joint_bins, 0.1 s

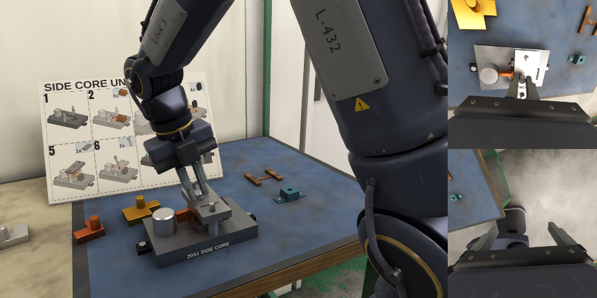R joints -4 7 17 85 -21 96 20, 393 -208 310, 0 0 -100, 0 -100 0, 110. L joints 14 13 -18 103 1 59 -21, 384 378 94, 5 -25 -97, 18 -95 25, 15. Torso joints 487. Base. Camera -128 448 363, 91 -22 -35, -24 -97 -3

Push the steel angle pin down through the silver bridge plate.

128 128 128 128 128 128 128 255 128 129 128 128 128 128 128 0 128 128 128 128
